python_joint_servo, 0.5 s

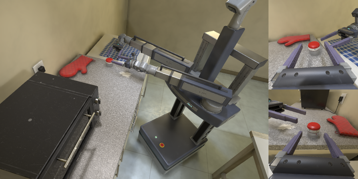R joints 68 91 109 73 -108 85, 445 -581 963, 73 62 -27, 65 -76 0, 80. L joints -57 54 82 24 -8 156, 462 -484 999, 50 -86 -12, -87 -50 -1, 80. Torso joints 540. Camera 965 468 1722, -44 -57 -69, -85 52 11
right.servo_j([1.195, 0.091, 0.109, 1.278, -1.885, 1.479])
right.gripper.move(0.080)
left.servo_j([-0.991, 0.054, 0.082, 0.419, -0.135, 2.715])
left.gripper.move(0.080)
torso.move(0.540)

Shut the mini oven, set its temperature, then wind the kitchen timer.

right.servo_j([1.196, 0.091, 0.108, 1.296, -1.887, 1.484])
left.servo_j([-0.992, 0.054, 0.082, 0.474, -0.119, 2.660])
torso.move(0.508)
